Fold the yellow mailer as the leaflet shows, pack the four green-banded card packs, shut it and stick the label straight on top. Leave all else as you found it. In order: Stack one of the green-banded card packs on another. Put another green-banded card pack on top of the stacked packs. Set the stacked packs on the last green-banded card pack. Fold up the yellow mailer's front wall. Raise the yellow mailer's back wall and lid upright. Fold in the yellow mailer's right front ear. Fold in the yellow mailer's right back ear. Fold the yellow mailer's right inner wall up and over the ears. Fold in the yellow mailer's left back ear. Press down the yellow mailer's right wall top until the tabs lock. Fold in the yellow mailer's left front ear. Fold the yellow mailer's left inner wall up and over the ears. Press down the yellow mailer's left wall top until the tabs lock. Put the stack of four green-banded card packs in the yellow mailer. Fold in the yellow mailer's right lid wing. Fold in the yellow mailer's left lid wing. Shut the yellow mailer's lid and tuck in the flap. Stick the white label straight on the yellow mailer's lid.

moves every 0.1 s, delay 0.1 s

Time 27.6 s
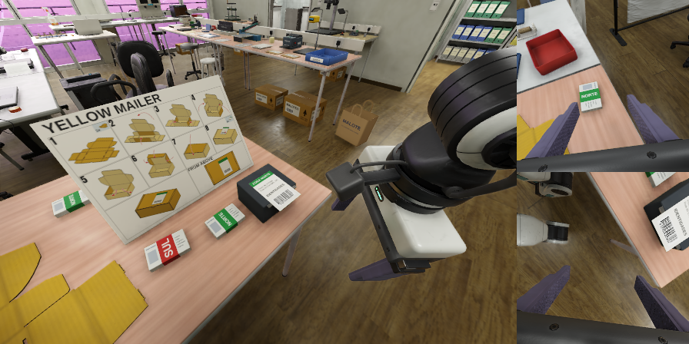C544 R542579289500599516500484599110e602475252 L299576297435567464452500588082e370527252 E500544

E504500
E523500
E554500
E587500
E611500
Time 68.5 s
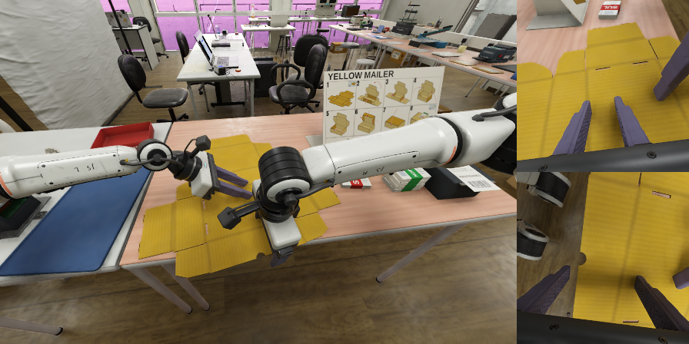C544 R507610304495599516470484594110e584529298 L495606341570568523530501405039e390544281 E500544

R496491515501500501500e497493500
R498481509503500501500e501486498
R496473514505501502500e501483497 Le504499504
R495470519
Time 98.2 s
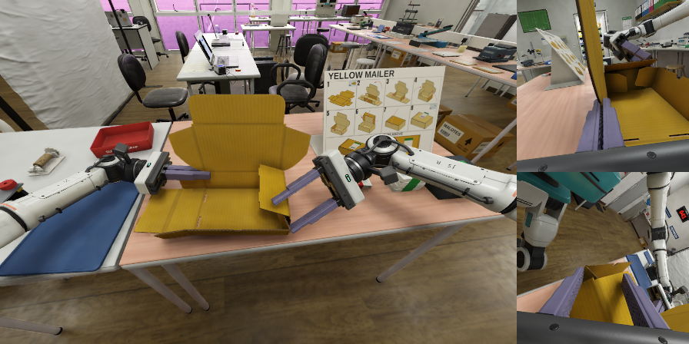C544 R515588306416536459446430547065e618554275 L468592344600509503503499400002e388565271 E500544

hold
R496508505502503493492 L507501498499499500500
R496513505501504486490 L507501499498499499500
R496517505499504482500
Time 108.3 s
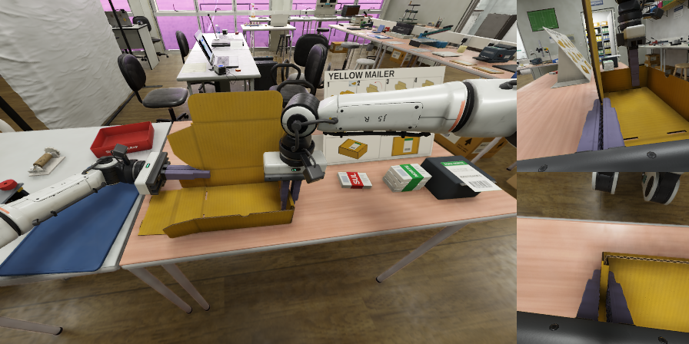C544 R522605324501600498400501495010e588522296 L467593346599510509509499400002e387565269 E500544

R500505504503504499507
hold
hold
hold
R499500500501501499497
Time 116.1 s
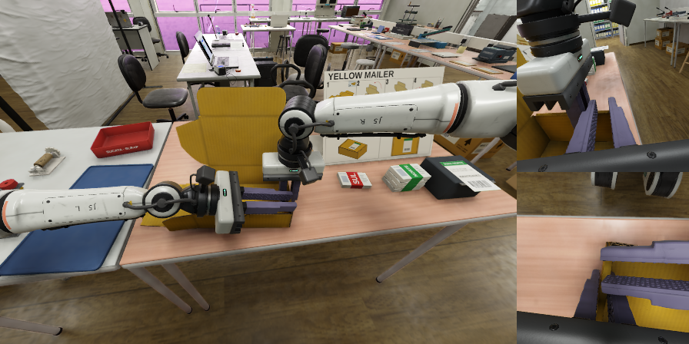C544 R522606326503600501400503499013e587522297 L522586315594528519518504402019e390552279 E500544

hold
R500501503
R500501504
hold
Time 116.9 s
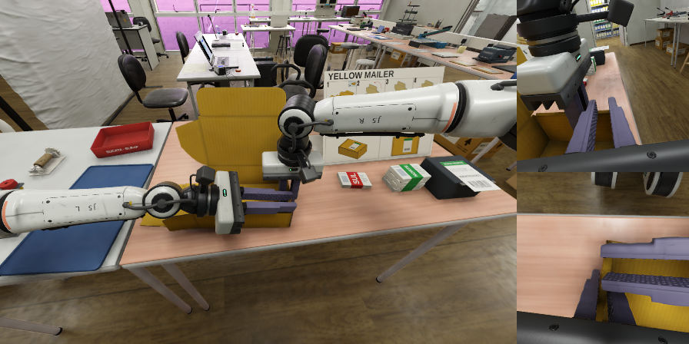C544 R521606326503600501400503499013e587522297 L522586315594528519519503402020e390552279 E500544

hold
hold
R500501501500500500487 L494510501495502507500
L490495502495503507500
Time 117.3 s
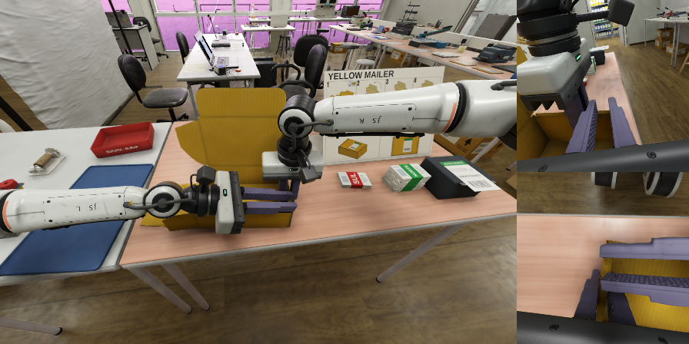C544 R521606326503600501400503499013e587522297 L523587315594528518518503402020e390552279 E500544

L473489498497505506500
R499500500 L455487491500507504500
R501501500 L447492486500508503500e469499461
L447493485500508503540e474494463
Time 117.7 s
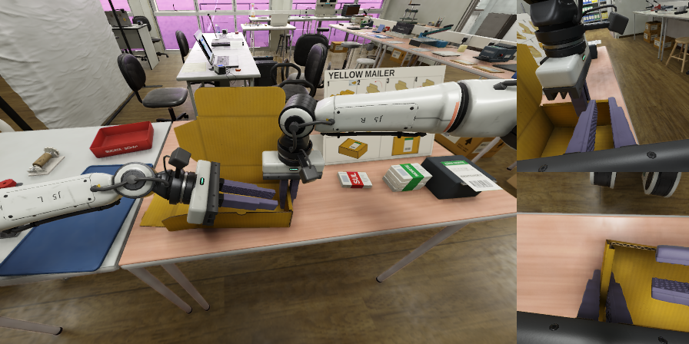C544 R521605326502600501400502499009e587522296 L508582313593536510510500401020e383551271 E500544

L448494483500507503500e476491462
L448497479500506504500
R500501500500500499500 L449499476500503504500
L451501473499501505500
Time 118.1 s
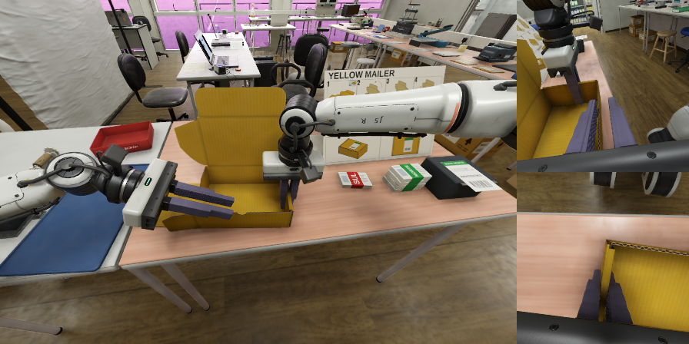C544 R521606326501600501400501499009e587522296 L486580305591541502502501400030e371547253 E500544

L451502472499501506500
L452504473500501506500
L455512476500501506500
L460521480500501506500
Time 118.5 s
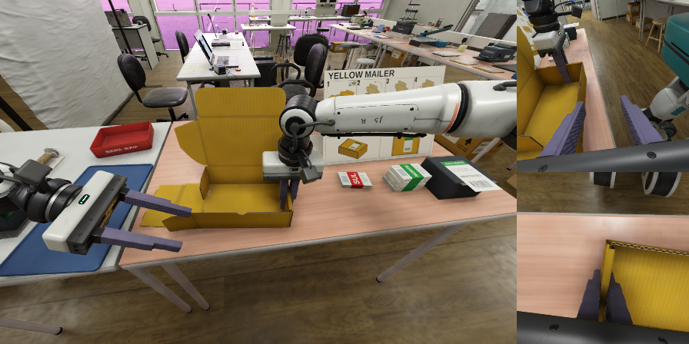C544 R521606326501600501400501499009e587522296 L465582293588548502502501400060e365538232 E500544

L470536489500501506500
L481545501499501506500
L491535524
L500518542500500502500
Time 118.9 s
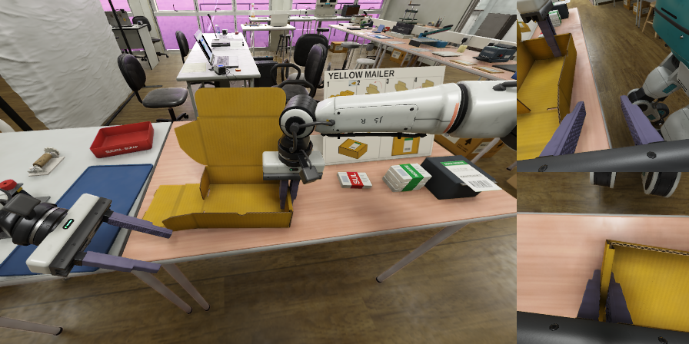C544 R521606326501600501400501499009e587522296 L453597291584555501501500400060e364536225 E500544

L512507547
L524502541e511517543
L539500527
L547500513500499501460
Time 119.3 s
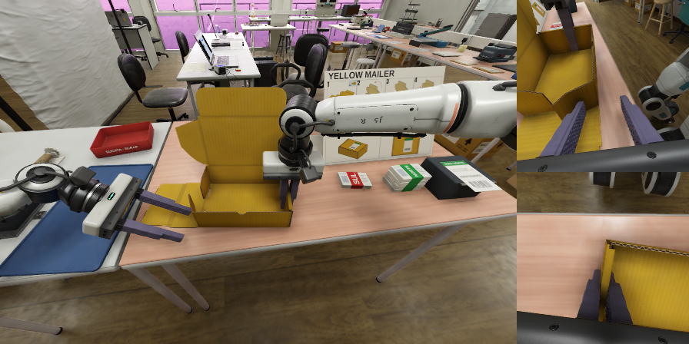C544 R521606326501600501400501500009e587522296 L461600309583556500500500400059e368545243 E500544

L541500502500500500460
L528499499501500500460
L513499500
L504500500500500500472
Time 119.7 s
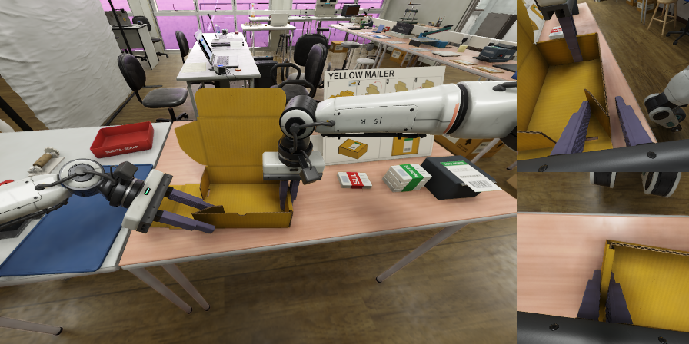C544 R521606326501600501400501499009e587522296 L476600311583556501501501400032e372549254 E500544

hold
L500500499500500500480
hold
L499500500
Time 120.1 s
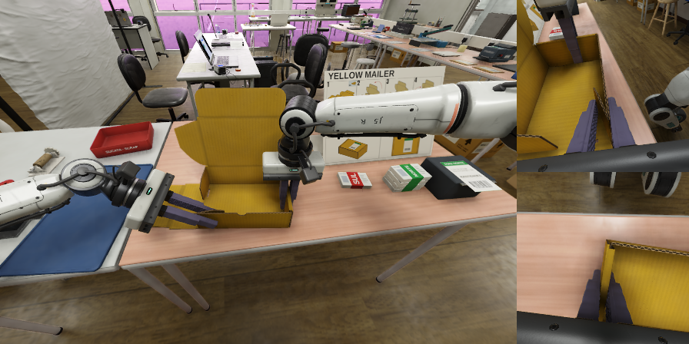C544 R521606326501600501400501499009e587522296 L476600311583556501501500400011e372549254 E500544

hold
L500501499
hold
L500500499499501500535
hold
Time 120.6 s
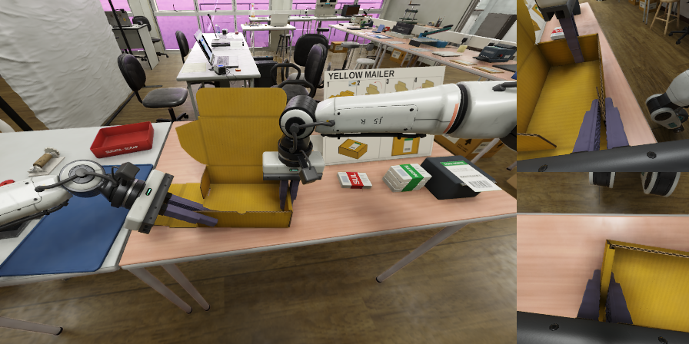C544 R521606326501600501400501500009e587522296 L476600311583556502502501400009e372549254 E500544

hold
hold
hold
hold
L500500501
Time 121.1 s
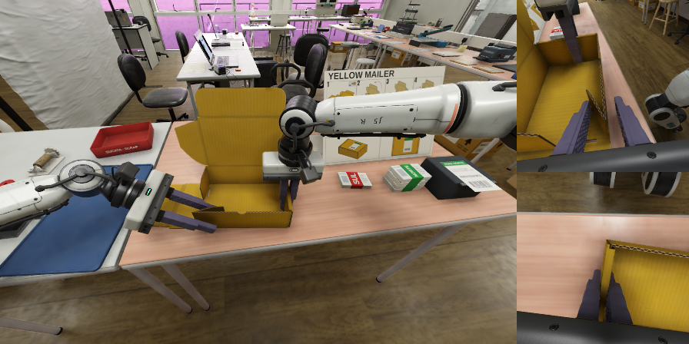C544 R521606326501600501400501499009e587522296 L476600311583556501502500400044e372549254 E500544

L495500504
L488500506
L470501507
L455501507501501500460
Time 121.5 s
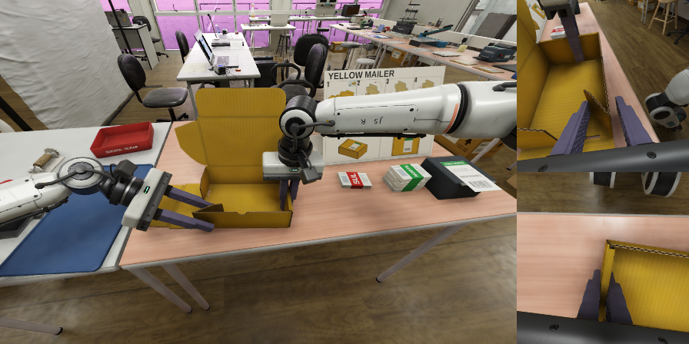C544 R521606326501600501400501499009e587522296 L474600312583556501501500400044e372549254 E500544

L452500509506504500460
L456500512511507500460
L459500514514510500460
L461501515515511501479
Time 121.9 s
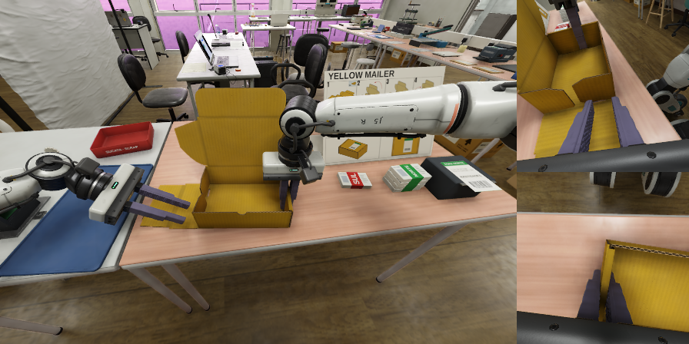C544 R521606326501600501400501499009e587522296 L454600317583556501495509401020e369547248 E500544

L463502515516511501500
L463502514516511501500e502500506
L463502513516511501500e503501508
R501500500500500500500 L464502513516511501500e504503509
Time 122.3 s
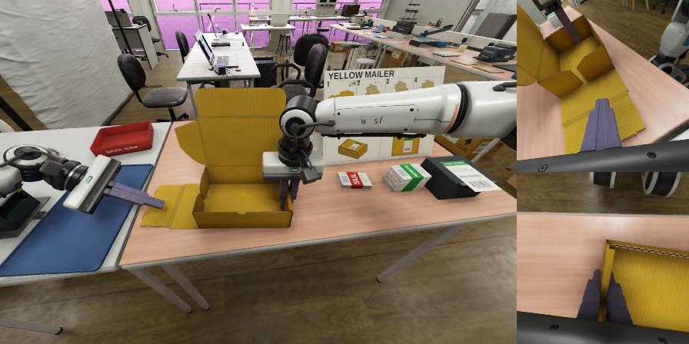C544 R521606326501600501400501499009e587522296 L437601323583556501479532408000e370548249 E500544

R501499500500500504500 L464503513516511501500e505503511
R501498500500500509500 L467502512516510501500
R501498500500500512500 L481502508515510501500
R501498500500500512500 L496504503513509501500
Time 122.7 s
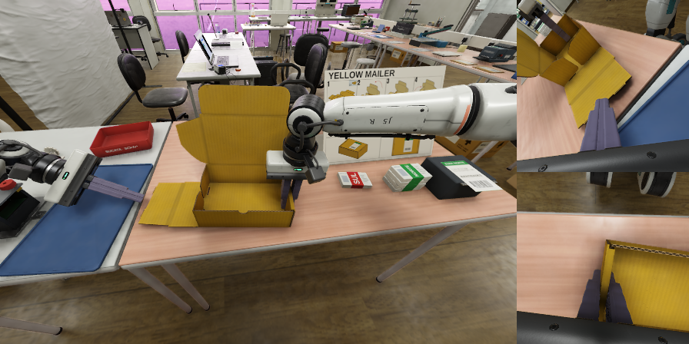C544 R522605326495600501400495499009e592523294 L421601328582557501465553423000e372549254 E500544

R500499500500500508500 L502503500507505501500
R500499500
hold
hold
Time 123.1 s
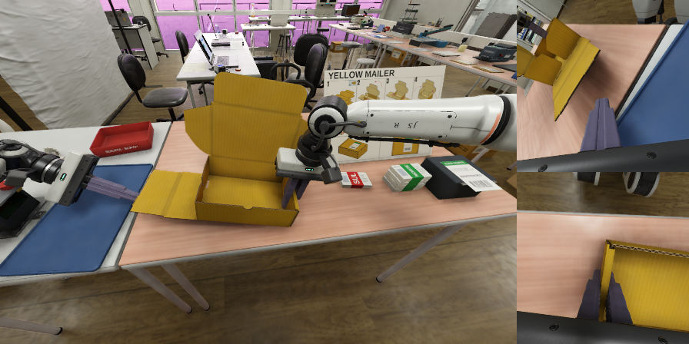C544 R522605326483599501401483499009e599525291 L420602329582557501458561433000e372550255 E500544

hold
hold
R500499499500500501500
L499500500
hold
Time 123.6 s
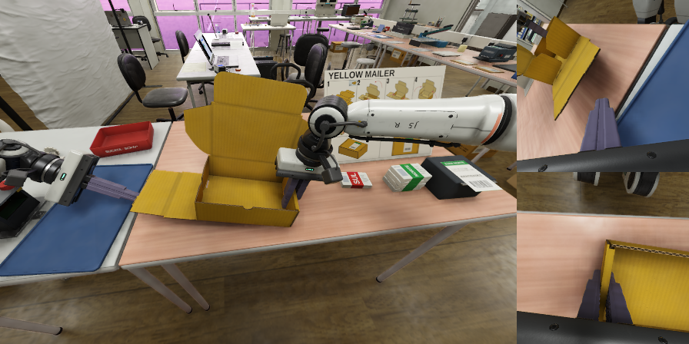C544 R522605326483599501401483499009e599525291 L420602329582557501458561433000e373550255 E500544

hold
hold
R499501499500500497500 L517501495507504500510
R499501499500500493500 L533500490513508500526
R499500500500500492500 L529494492515510500500
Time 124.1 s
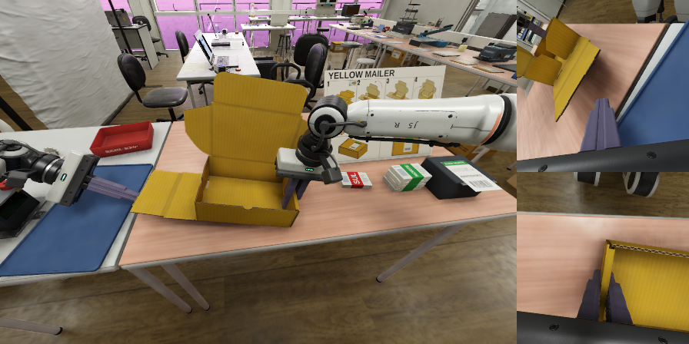C544 R522605325485599500401485499009e598525292 L423602328582557502456564436000e372550253 E500544

R499500501501500492500 L520486497515510500540
R499501501501500492500 L520477497515510501540
R499501500500500492500 L524472495514511502540
R499500500500500495500 L529474497514511502520
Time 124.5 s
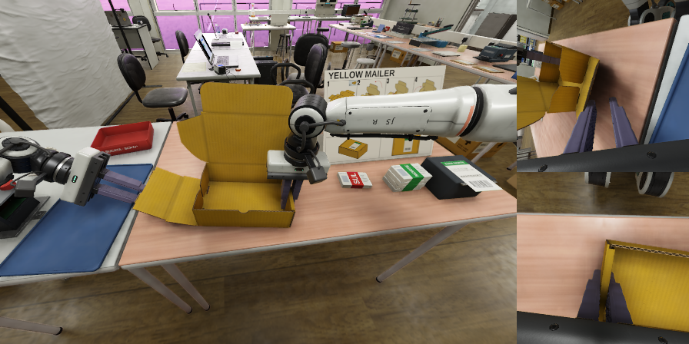C544 R522605326497600501400497499009e590523295 L434597326581558502448575460034e370548250 E500544

L531481501514511502500
L532488503514511503500
R500500500 L533495504514511504500
L534502504510508504500e508501517
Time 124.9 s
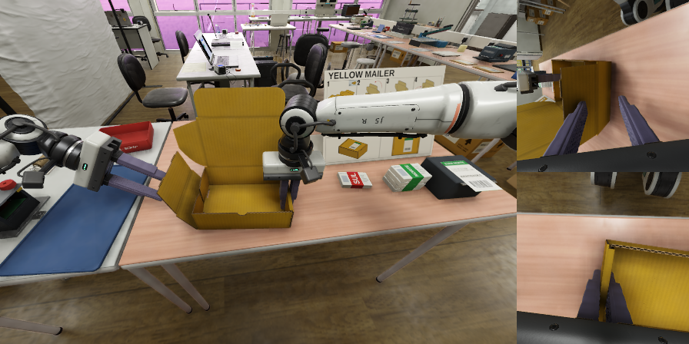C544 R521605326502600501400502498009e588522296 L447588326579561502440578486054e371548253 E500544

L536505503505504505500
L533504501501502510500
L527502500500501515500
L519502500500500518500
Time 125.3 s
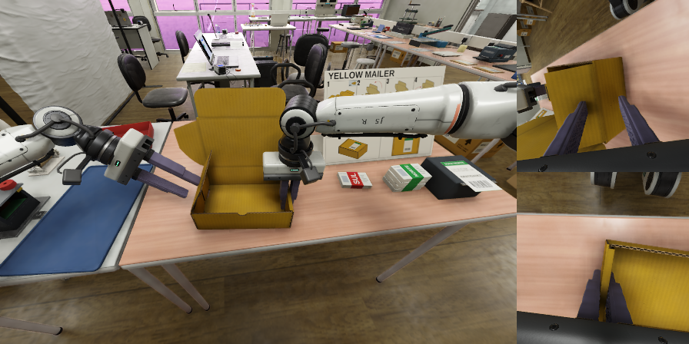C544 R522606326501600501400501498009e588522296 L461589327572569501431572499053e375548261 E500544

L510507499500500519500
L505510500500500518500
L503511500499500518497
L502512500499499519500
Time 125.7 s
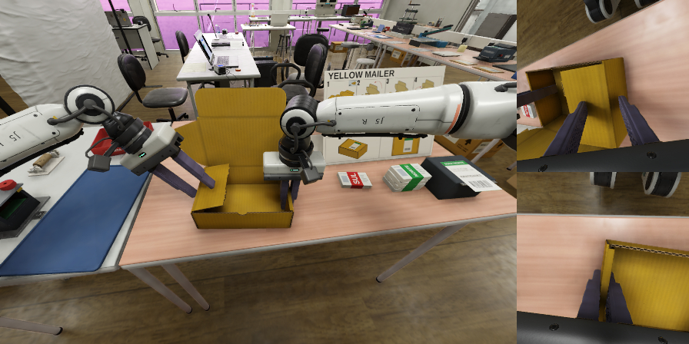C544 R521606326501600501400501499009e588522296 L467591327551586501414551500054e382544272 E500544

L501515500500499520491
L500516500500500519500
L500516500499500519490e525490522
L500519500499500519500
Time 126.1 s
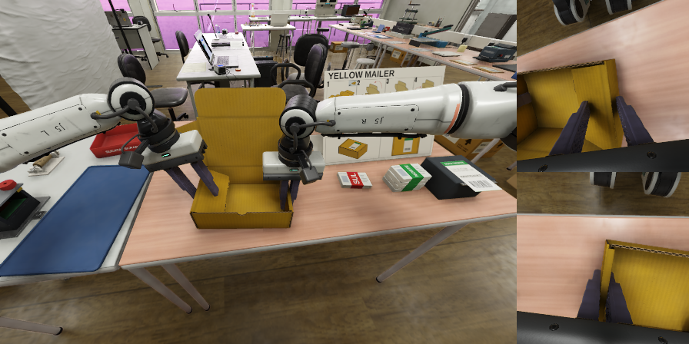C544 R521606326502600501400502499009e587522296 L468596327525597501403525499045e391540282 E500544

L501520499500500518500
L499519498500499510500
L498516497500498503461
L496511498499499500500
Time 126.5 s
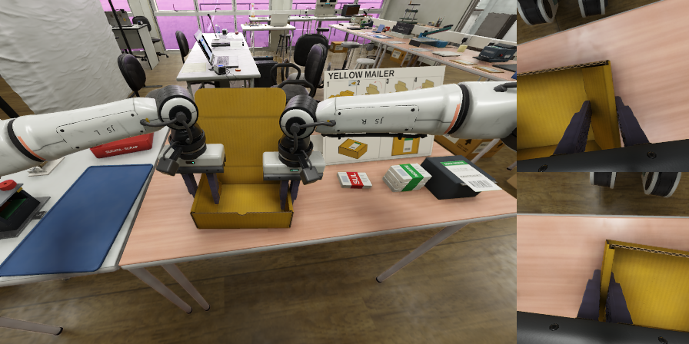C544 R521606326501600501400501499009e587522296 L467603327500600501400500498038e401538290 E500544

L497508498499500499500
L495508499
R498499500500500499515 L494508500499501501500
L498507500
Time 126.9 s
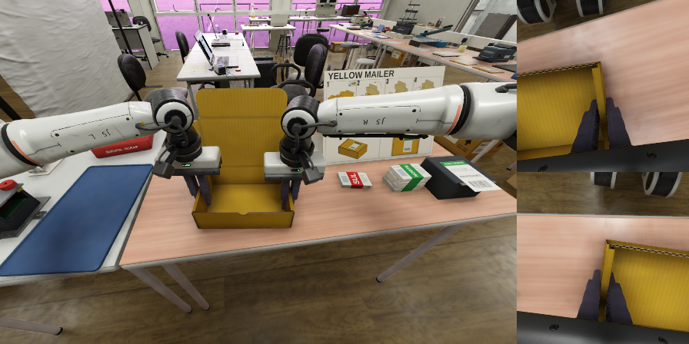C544 R522606326501600501400501499009e588522296 L465604327501600501400501498008e399538288 E500544

L498507500499500500500
R496501500 L498507500
hold
hold
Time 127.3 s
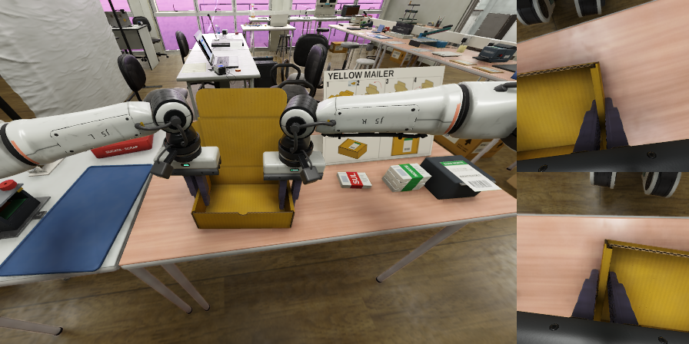C544 R521606326501600501400501499024e587522296 L464604327500600501400500499008e399538288 E500544

R502500501
L498507500
hold
hold
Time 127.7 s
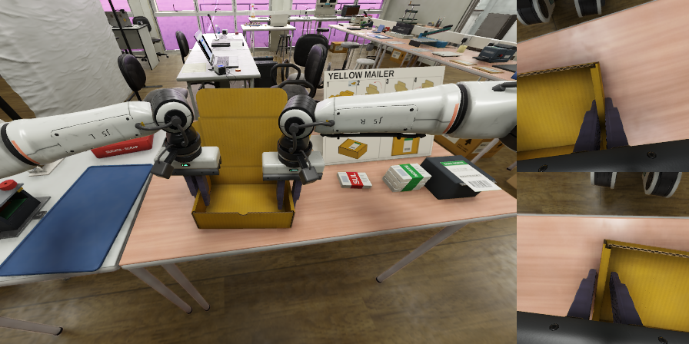C544 R521606326502600501400502499024e587522296 L464604327500600501400500499008e399538288 E500544

hold
hold
R499502501
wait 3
R500479501e500486497
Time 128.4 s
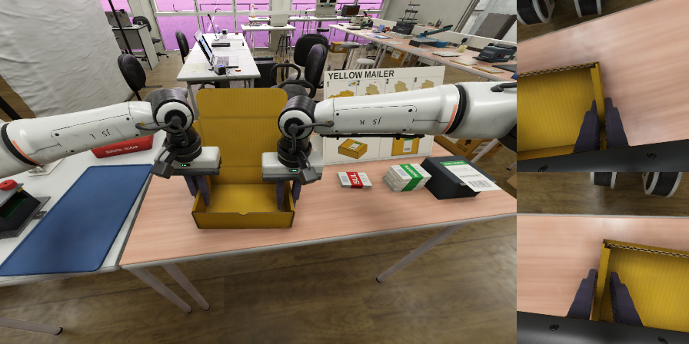C544 R521606326502600501400502499024e587522296 L464604327500600501400500499008e399538288 E500544

R500459500
R498455499499502501500
R497463499498505503500
R497476499497510505500
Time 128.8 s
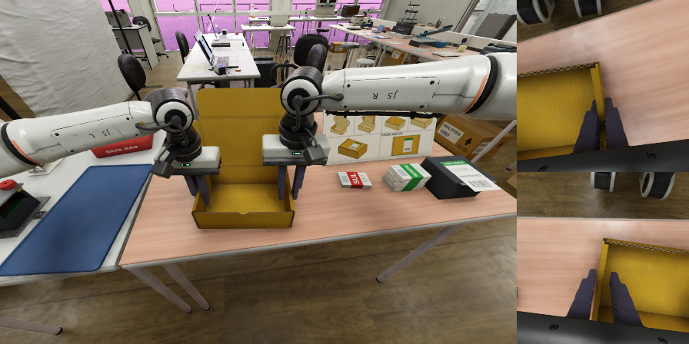C544 R521592325501600501400501500024e588515294 L464603327500600501400500499008e399538289 E500544

R497490499496514508500
R496496499496515509500
R496497499496516509500
R496497498495516510500
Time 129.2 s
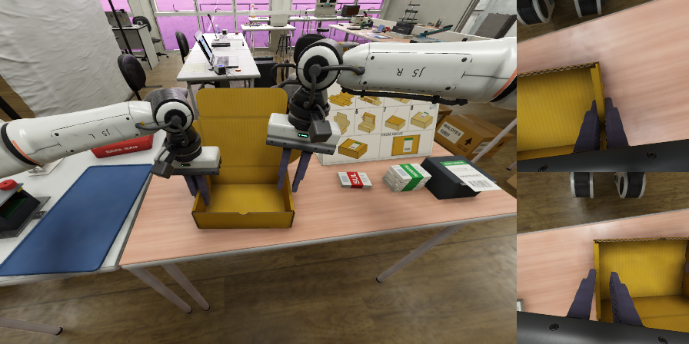C544 R519585325490599497402491519024e592515292 L464603327500600501400500499008e399538288 E500544

R496497498495516510500
R496497498496516509500e516502492
R495498498496516509500
R495497499496515510500
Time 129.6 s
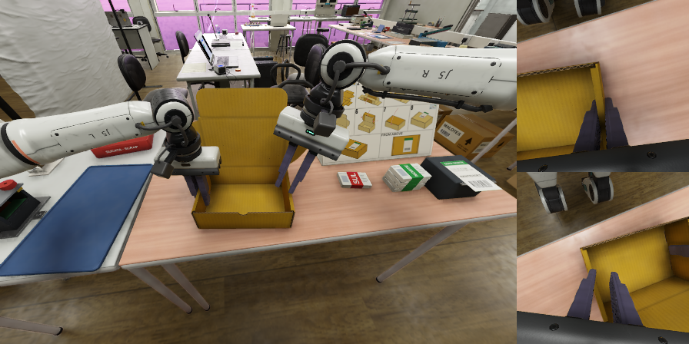C544 R518583323475597495412479543024e599517289 L464603327500600501400500499008e399538288 E500544

R495498499496515510500
R495498499495516509500
R494498498495516509496
R491498497494514511500
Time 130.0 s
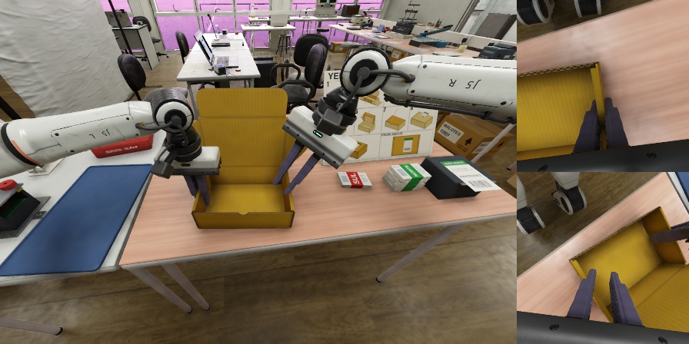C544 R516582323460592496429471564024e606520286 L464603327500600501400500499008e399538288 E500544

R487499497492512512500
R484500498491511512500
R483500498490511512500
R484501497490511512500
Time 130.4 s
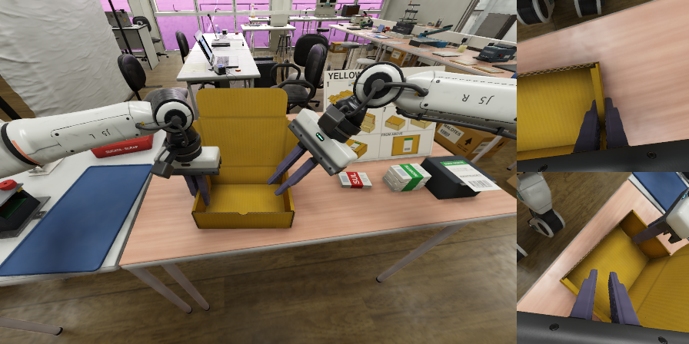C544 R510581321444583496449469580020e611524283 L464603327500600501400500499008e399538288 E500544

R484501497491510512500e508511495
R483501497491511513500e506512496
R483501498491511513500e506515496
R483501498491511512500e506516496
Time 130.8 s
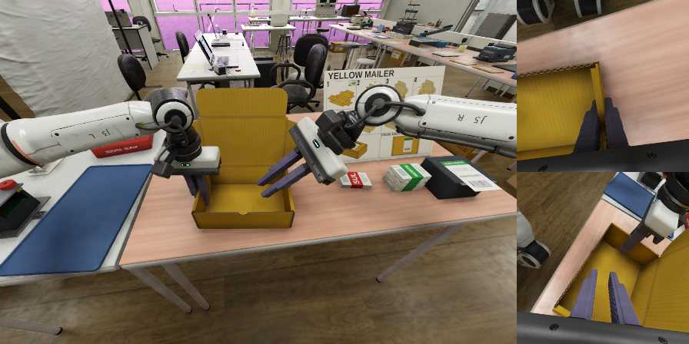C544 R503582320429570496468474591020e614530282 L464604327500600501400500499008e399538288 E500544

R483501497490511512500e506515496
R484501497490511513500e504514496
R484501497491511513500
R483501498491511512500
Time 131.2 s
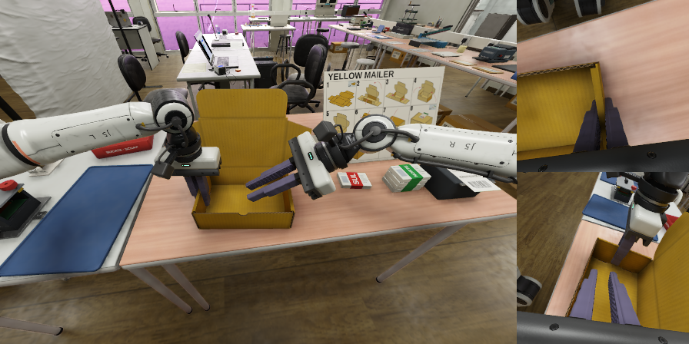C544 R496582318417555499489484598020e616536280 L464604327500600501400500499008e399538289 E500544

R483501498491511512500
R482501498491510512500
R478502498492509510500
R464503498495505506500
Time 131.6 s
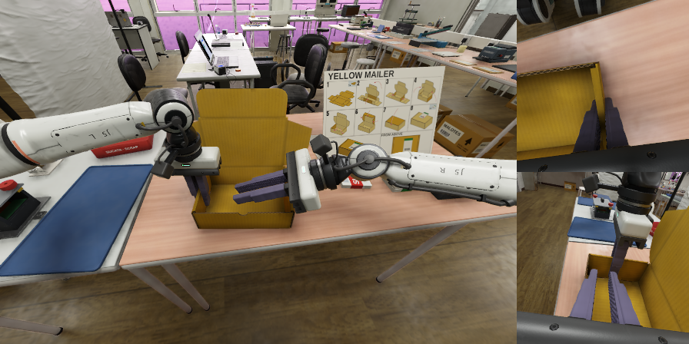C544 R488582317408539507507497600020e616543279 L464604327500600501400500499008e399538288 E500544

R452505499
R450505500
R457506501
R475509501
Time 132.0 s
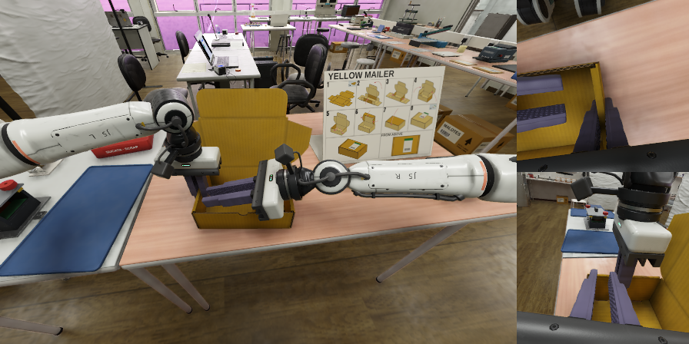C544 R470584316407535510511503599020e602541290 L464604327500600501400500499008e400538288 E500544

R492513501
R501515501
R503518500 L498507500499500500510
R503524500 L498507500499500499505
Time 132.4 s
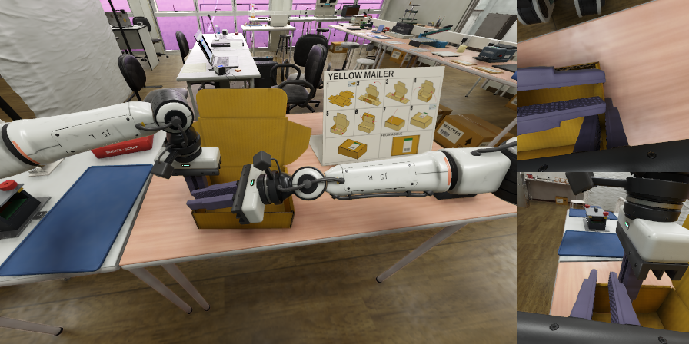C544 R463587316406533510511501599019e596542294 L464604328500600501400500499008e399538289 E500544

R504530500498500497500
R504531500
hold
hold
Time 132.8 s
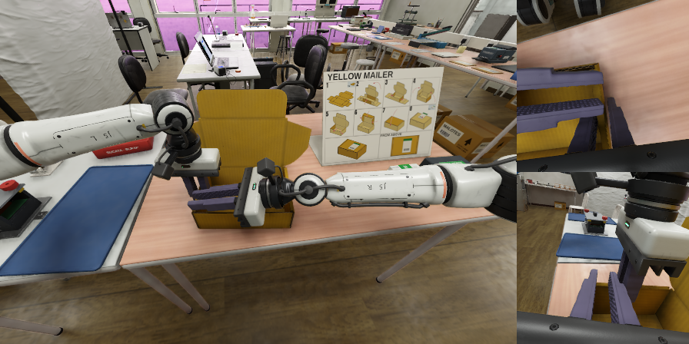C544 R463587317405529512512499599020e597549292 L464605327500600501400500499018e399539289 E500544

hold
hold
hold
R505512498 L499501502500500500512
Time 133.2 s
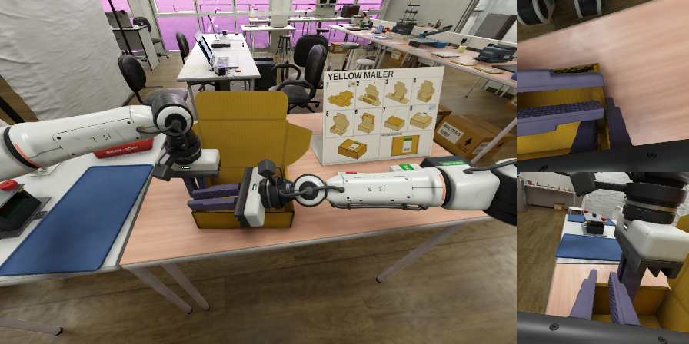C544 R463587317405528512512498599020e598549292 L464605327501600501400501499013e399539289 E500544

R509497497 L499497502
R523491498 L499479501
R537487500 L500459500
R543489500 L501450499
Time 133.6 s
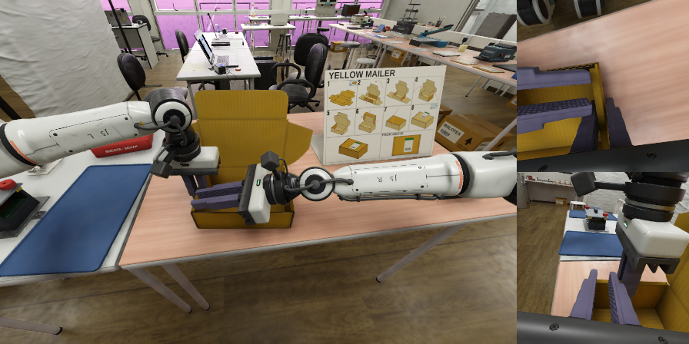C544 R468585316406533511512502599020e601541291 L464601327501600501400501499013e399537288 E500544

R542491501500499498540 L500454500499499499514
R541496504500499495540e527496477 L495470500495495495500
R540500508500498491540 L490486500491490491500
R543502511500497488540 L488493501490488489500
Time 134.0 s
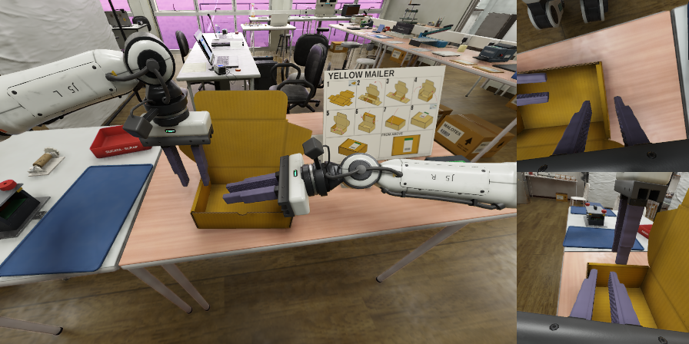C544 R486581317408537510512501599020e616542280 L463583327504600498400504496039e399530288 E500544

R549503513500497487540 L489494501490489489500
R552503513499497486535 L489494500490489489500
R551503513499497486500 L488494501490488489500
R551503514500498486500 L488494501490488489500
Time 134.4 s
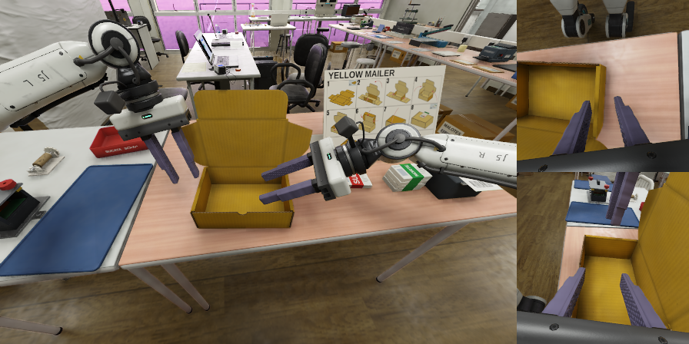C544 R507582322416554506507500600060e623536272 L458579327522596485405518477039e393532284 E500544

R551503514500498486500e506485491 L488494501490488489500
R552503513500497485500 L488494500490488489500
R551503513500497485500 L488494500490489489500
R551504514500497486500 L489494501490489489500
